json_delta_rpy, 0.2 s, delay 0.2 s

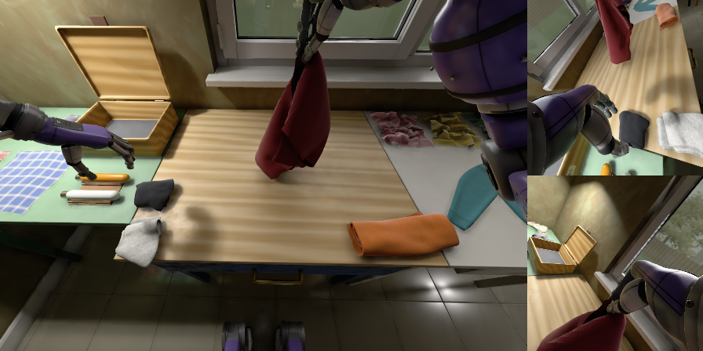R 558 -76 1173, 31 20 -93, 78 50 37, 1, tips 13 36 126, 19 52 126, 4 51 127, -13 47 121. L 437 374 962, -9 11 -99, -61 78 14, 60, tips 15 -9 124, 21 -85 126, 4 -84 126, -13 -85 122. Base. Head 0 53. Camera 165 0 1294, 61 0 -80, 0 -100 0

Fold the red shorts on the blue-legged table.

{"right": {"grip": 0.00}}
